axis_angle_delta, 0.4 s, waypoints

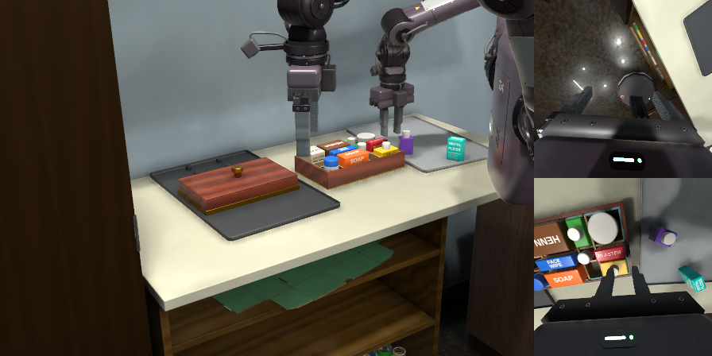R 324 -482 103, 0 0 -100, -81 -59 0, 31. L 464 228 330, 0 0 -100, 0 -100 0, 110. Base. Camera 345 1234 682, 17 -91 -39, -99 -17 -4

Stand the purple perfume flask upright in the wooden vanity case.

right position: -4.3 -8.9 -0.5; rotation: 0.00 0.00 -1.00 22.9
left position: 0.0 -0.1 0.0; rotation: 0.87 -0.50 -0.03 0.1
base: 0.0 0.0 0.0
